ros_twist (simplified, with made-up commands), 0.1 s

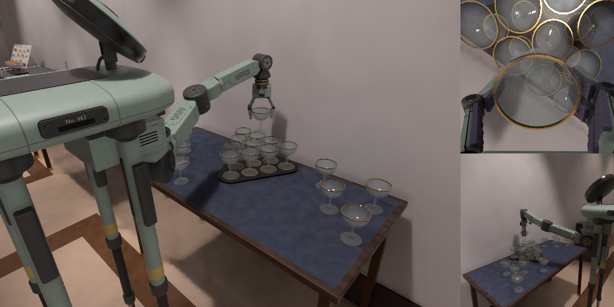R 883 100 247, 0 0 -100, -64 77 0, 87. Base. Camera -186 -748 714, 64 63 -44, 69 -72 -3

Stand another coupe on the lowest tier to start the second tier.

twist: {linear: {x: 0.007, y: -0.002, z: -0.087}, angular: {x: 0.00, y: 0.00, z: 0.00}}
gripper: {position: 0.077}
cmd_vel: {linear: {x: 0.000, y: 0.000}, angular: {z: 0.00}}
